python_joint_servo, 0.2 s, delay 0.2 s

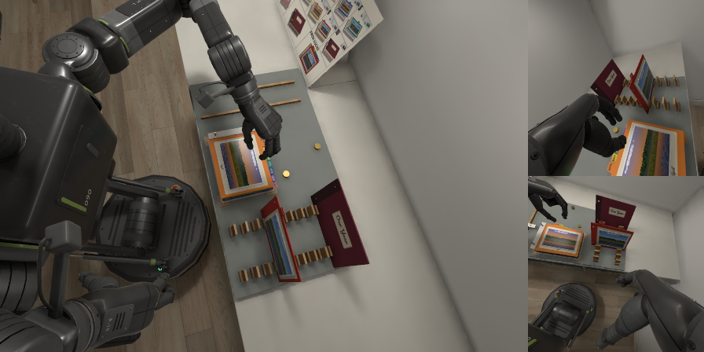R joints 131 64 -72 130 127 -102 84, 251 -189 1104, -42 22 -88, 90 -1 -44, 96, tips 15 -12 123, 23 106 124, 6 106 125, -10 40 66, -22 39 60. L joints 90 60 -70 125 79 -61 41, 444 128 970, -2 -25 -97, -86 50 -11, 26, tips 15 -26 124, 24 -67 125, 7 -67 125, -10 -41 65, -21 -39 59. Torso joints 214. Base. Camera 426 -155 1592, 6 33 -94, 99 8 9
right.servo_j([2.292, 1.117, -1.259, 2.276, 2.214, -1.774, 1.460])
right.gripper.move(0.096)
right.move_thumb(0.015, -0.012, 0.123)
right.move_index(0.023, 0.106, 0.124)
right.move_middle(0.006, 0.106, 0.125)
right.move_ring(-0.010, 0.040, 0.066)
right.move_little(-0.022, 0.039, 0.060)
left.servo_j([1.575, 1.053, -1.230, 2.187, 1.377, -1.065, 0.719])
left.gripper.move(0.026)
left.move_thumb(0.015, -0.026, 0.124)
left.move_index(0.024, -0.067, 0.125)
left.move_middle(0.007, -0.067, 0.125)
left.move_ring(-0.010, -0.041, 0.065)
left.move_little(-0.021, -0.039, 0.059)
torso.move(0.214)
base.move(0.000, 0.000, 0.000)

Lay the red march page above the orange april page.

right.move_middle(0.005, 0.106, 0.125)
right.move_ring(-0.010, 0.040, 0.067)
right.move_little(-0.021, 0.038, 0.060)
left.servo_j([1.643, 0.869, -1.219, 2.160, 1.188, -1.219, 1.198])
left.move_thumb(0.014, -0.027, 0.125)
left.move_index(0.024, -0.066, 0.125)
left.move_middle(0.007, -0.066, 0.125)
left.move_ring(-0.010, -0.040, 0.066)
left.move_little(-0.021, -0.039, 0.060)
